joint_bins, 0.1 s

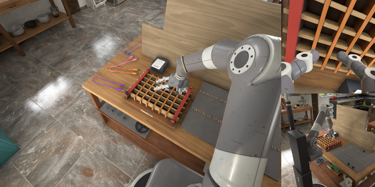R joints -14 38 16 101 -28 39 -72, 601 267 143, 15 7 -99, -22 98 4, 34, tips 0 -30 176, 30 124 157, 0 27 178, -30 124 157. Torso joints 832. Base. Camera 4 192 872, 52 29 -81, 48 -88 0

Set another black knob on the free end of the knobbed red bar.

136 128 128 129 129 125 124 57 128 128 128 128 128 128 128 128 128 128 128 128 128 128 128 128
